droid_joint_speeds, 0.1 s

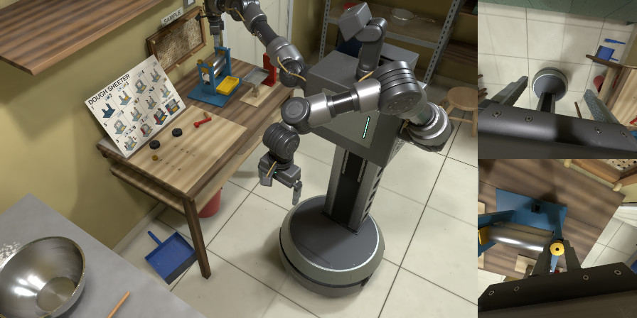R joints 35 120 -113 46 -35 65 -86, -115 -878 209, 0 0 -100, -75 -66 -1, 24. L joints 142 -9 -136 83 -38 57 -172, 528 7 328, 0 0 -100, 0 -100 0, 110. Torso joints 689. Base. Camera 1096 406 1213, -49 -48 -73, -66 75 -5

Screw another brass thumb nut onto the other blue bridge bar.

[0.18, -0.19, 0.16, -0.44, -0.97, -0.04, 1.21, 1.00, -0.01, 0.01, 0.00, 0.01, 0.00, -0.01, 0.00, 0.00, 0.003, 0.000, 0.000, 0.00]
